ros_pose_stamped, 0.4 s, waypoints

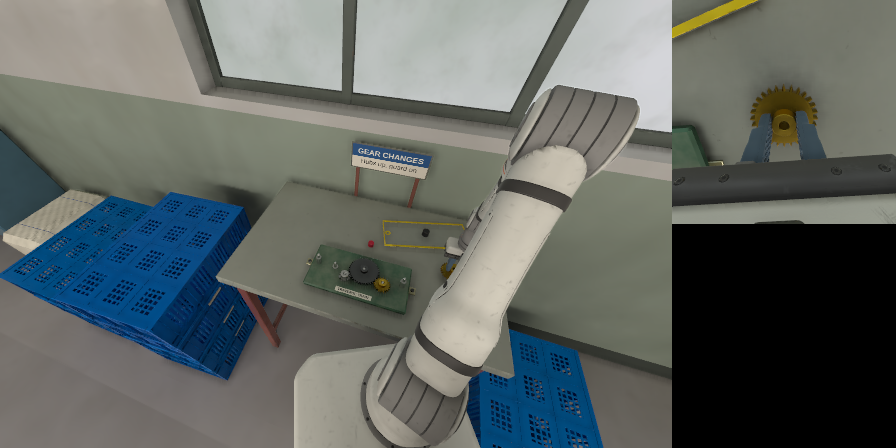R 392 -296 54, 0 0 -100, -42 -91 0, 25. Base. Camera 2 140 753, 67 -8 -74, -11 -99 0
pose: {position: {x: 0.3920, y: -0.2957, z: 0.0540}, orientation: {x: 0.976, y: -0.216, z: -0.001, w: 0.001}}
gripper: {position: 0.0249}
base: {forward: 0.0000, left: 0.0000, turn_left: 0.000}

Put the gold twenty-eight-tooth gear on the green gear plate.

pose: {position: {x: 0.4068, y: -0.2232, z: 0.1076}, orientation: {x: 0.977, y: -0.212, z: 0.000, w: 0.000}}
gripper: {position: 0.0003}
base: {forward: -0.0001, left: 0.0000, turn_left: 0.000}
